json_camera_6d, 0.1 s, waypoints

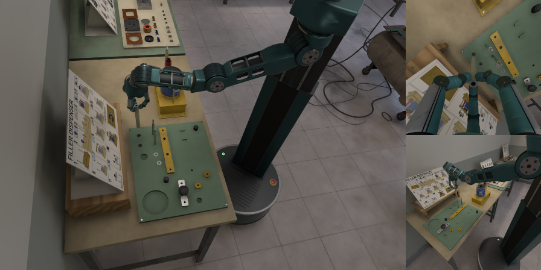R -283 -124 1280, -13 59 80, 60 69 -41, 11, tips 0 -12 151, 11 6 152, -13 8 152. Base. Camera 1974, 13 -59 -80
{"arm": {"position": [-0.283, -0.124, 1.280], "rotation": [0.789, -0.425, 0.444, 0.600, 0.689, -0.407], "gripper": 0.011, "thumb": [0.000, -0.012, 0.151], "index": [0.011, 0.006, 0.152], "middle": [-0.013, 0.008, 0.152]}, "base": [0.000, 0.000, 0.000]}

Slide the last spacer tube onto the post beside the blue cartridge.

{"arm": {"position": [-0.278, -0.148, 1.246], "rotation": [0.789, -0.425, 0.444, 0.601, 0.685, -0.412], "gripper": 0.014, "thumb": [0.000, 0.010, 0.138], "index": [-0.016, -0.009, 0.130], "middle": [0.015, -0.009, 0.130]}, "base": [0.000, 0.000, 0.000]}
